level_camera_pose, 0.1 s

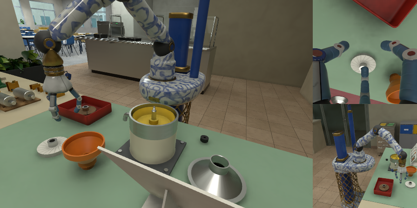R -344 308 560, 0 100 1, 89 1 -45, 70, tips 0 -43 147, 37 21 147, -37 21 147. Base. Camera 400, 2 42 91, 100 -4 0
R414577390500600501589501455070t500500500i500500500m500500500 B500500500

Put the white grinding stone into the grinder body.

R413579376499600500589501455070
